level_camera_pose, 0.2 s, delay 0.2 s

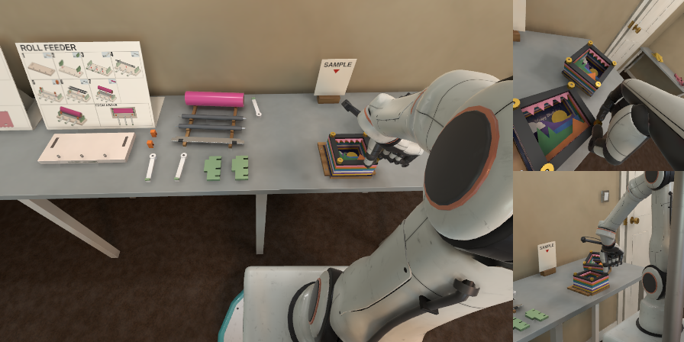R 376 615 476, 0 100 1, 89 0 46, 1, tips 24 51 154, 26 82 156, 9 64 90, -14 61 80, -31 59 72. Base. Head 0 54. Camera 1473, 0 81 58, 100 0 0
R594654369500600501589500546001t500500500i500500500m500500500r500500500l500500500 B500500500 E500500

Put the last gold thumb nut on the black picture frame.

R593654369500600500595500469000t502511495i502488494m500500499l501500500
